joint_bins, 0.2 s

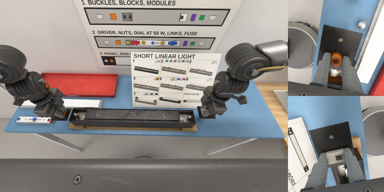R joints 100 43 -119 134 -69 -9 89, 377 -281 969, 0 0 -100, -100 3 0, 29. L joints 102 60 -118 133 -73 -7 68, 365 370 973, 0 0 -100, 100 -3 0, 20. Torso joints 817. Base. Head 0 57. Camera 119 -1 1499, 54 0 -84, 0 -100 0

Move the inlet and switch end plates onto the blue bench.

120 143 123 116 133 121 101 44 123 141 124 119 132 122 106 28 126 128 128 128 128 128
